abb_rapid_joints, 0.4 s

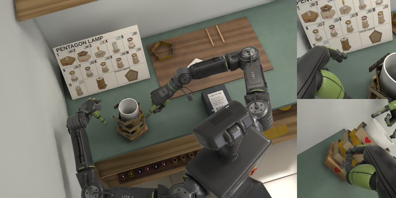R joints 70 49 -86 106 99 -33 -32, 458 -61 89, 9 28 -96, 27 92 29, 0, tips 33 78 95, 28 110 122, 6 40 65, -10 38 59, -22 38 54. L joints 83 42 -77 75 101 -58 12, 598 149 197, -20 -38 -90, -91 42 3, 96, tips 15 12 123, 24 -105 125, 6 -106 126, -10 -40 66, -21 -39 59. Torso joints 385. Base. Camera -182 429 1740, 38 -27 -88, -71 -70 -9
T_ROB_R: MoveAbsJ [69.7,49.3,-85.6,105.6,99.1,-32.7,-31.5], vmax, fine, tool0;
T_ROB_R: g_MoveTo 0.0;
T_ROB_R: Set_thumb [32.9,78.0,94.8];
T_ROB_R: Set_index [28.3,110.4,121.8];
T_ROB_R: Set_middle [5.5,39.7,64.5];
T_ROB_R: Set_ring [-9.9,37.8,58.9];
T_ROB_R: Set_little [-21.9,37.9,54.1];
T_ROB_L: MoveAbsJ [83.2,41.8,-76.8,74.8,101.0,-58.2,11.7], vmax, fine, tool0;
T_ROB_L: g_MoveTo 96.0;
T_ROB_L: Set_thumb [14.9,12.2,123.0];
T_ROB_L: Set_index [23.8,-104.7,124.6];
T_ROB_L: Set_middle [6.3,-106.3,125.6];
T_ROB_L: Set_ring [-9.6,-40.2,66.0];
T_ROB_L: Set_little [-21.2,-39.3,59.4];
Set_torso [385.5];
Set_base [0.0,0.0,0.0];

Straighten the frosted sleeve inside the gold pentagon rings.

T_ROB_R: MoveAbsJ [69.8,49.4,-85.6,105.7,99.1,-32.7,-31.5], vmax, fine, tool0;
T_ROB_R: Set_thumb [33.2,78.4,94.6];
T_ROB_R: Set_index [28.3,110.3,121.8];
T_ROB_R: Set_middle [5.6,39.7,64.4];
T_ROB_R: Set_ring [-10.1,38.0,59.4];
T_ROB_R: Set_little [-21.7,38.0,54.0];
T_ROB_L: MoveAbsJ [95.1,30.5,-80.0,65.8,98.9,-68.0,9.3], vmax, fine, tool0;
T_ROB_L: Set_thumb [15.1,12.0,123.1];
T_ROB_L: Set_index [23.8,-105.9,124.4];
T_ROB_L: Set_middle [6.3,-106.6,125.6];
T_ROB_L: Set_ring [-9.6,-40.2,66.1];
T_ROB_L: Set_little [-21.0,-39.3,59.5];
